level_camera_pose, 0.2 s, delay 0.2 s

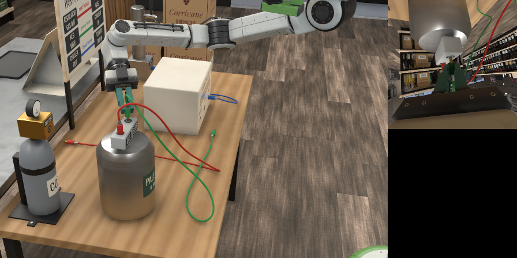R -179 688 1256, 24 56 -79, 96 0 29, 15. Base. Camera 1016, 1 52 86, 100 -3 0
R455672564524556421596500529015 B500500500

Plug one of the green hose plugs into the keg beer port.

R455674564524556421596501529000
